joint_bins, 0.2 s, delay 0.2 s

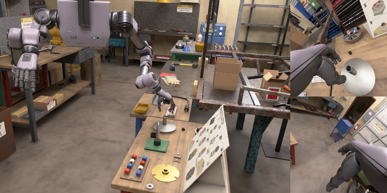R joints 24 16 127 -163 112 -169, 476 -198 400, 0 0 -100, 100 0 0, 96, tips 15 -12 123, 26 105 124, 5 106 125, -16 106 122, -40 102 103. L joints -47 30 120 -15 -83 113, 157 479 124, -1 0 -100, -1 -100 0, 46, tips 15 -16 124, 23 -77 126, 5 -77 125, -11 -40 66, -27 -37 60. Torso joints 620. Base. Camera 1601 122 778, -92 14 -36, 14 99 4

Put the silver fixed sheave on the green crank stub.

128 128 128 128 128 128 255 128 128 128 128 128 128 128 128 128 128 128 128 128 128 128 133 124 123 126 130 124 108 128 125 127 128 132 128 128 131 128 128 128 128 128 128 128 128 128 128 128
